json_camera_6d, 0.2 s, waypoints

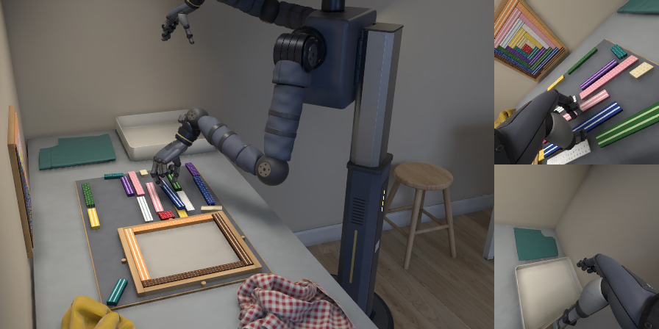R -248 -449 1936, -1 91 40, -88 -20 43, 96, tips 15 -12 123, 21 106 124, 4 106 125, -13 107 122, -28 104 102. L -254 50 1724, 1 94 35, 91 -15 38, 27, tips 15 -26 125, 24 -68 126, 6 -68 126, -10 -40 66, -21 -39 60. Base. Camera 804, 1 -91 -40
{"right": {"position": [-0.248, -0.449, 1.936], "rotation": [-0.474, 0.350, -0.808, -0.881, -0.201, 0.429], "gripper": 0.096, "thumb": [0.015, -0.012, 0.123], "index": [0.021, 0.106, 0.124], "middle": [0.004, 0.106, 0.125], "ring": [-0.013, 0.107, 0.122], "little": [-0.028, 0.104, 0.102]}, "left": {"position": [-0.254, 0.050, 1.724], "rotation": [-0.410, -0.313, 0.857, 0.912, -0.150, 0.382], "gripper": 0.027, "thumb": [0.015, -0.026, 0.125], "index": [0.024, -0.068, 0.126], "middle": [0.006, -0.068, 0.126], "ring": [-0.010, -0.040, 0.066], "little": [-0.021, -0.039, 0.060]}, "base": [0.000, 0.000, 0.000]}

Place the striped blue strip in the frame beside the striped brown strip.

{"right": {"position": [-0.248, -0.449, 1.936], "rotation": [-0.474, 0.350, -0.808, -0.881, -0.201, 0.429], "gripper": 0.096, "thumb": [0.015, -0.012, 0.123], "index": [0.021, 0.106, 0.124], "middle": [0.004, 0.106, 0.125], "ring": [-0.013, 0.107, 0.122], "little": [-0.028, 0.104, 0.102]}, "left": {"position": [-0.254, 0.050, 1.724], "rotation": [-0.409, -0.316, 0.856, 0.912, -0.150, 0.381], "gripper": 0.027, "thumb": [0.015, -0.026, 0.125], "index": [0.024, -0.068, 0.126], "middle": [0.006, -0.068, 0.126], "ring": [-0.010, -0.040, 0.066], "little": [-0.021, -0.039, 0.060]}, "base": [0.000, 0.000, -0.001]}
